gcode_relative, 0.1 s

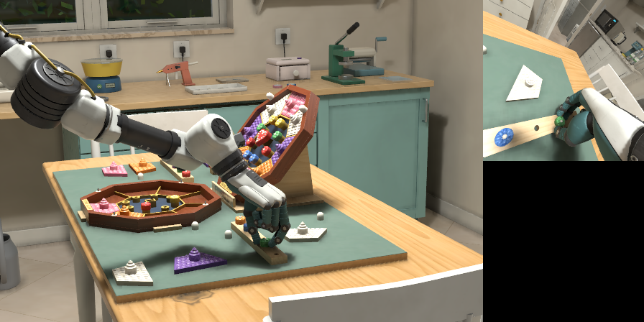R 280 -729 824, 0 -1 -100, 19 -98 0, 17, tips 15 28 125, 24 60 126, 7 60 126, -10 40 66, -21 39 60. Base. Camera -989 -1455 1331, 83 51 -24, 52 -85 -2

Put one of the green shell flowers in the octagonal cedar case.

G91 G1 X-0.4 Y0.4 Z1.2 A0.0 B0.0 C0.0 S0.0
M100 (thumb) 0.0 2.3 -0.5
M100 (middle) 0.0 -1.3 -0.5
M100 (ring) 0.0 0.0 -1.6
M100 (little) 0.0 0.0 -1.0
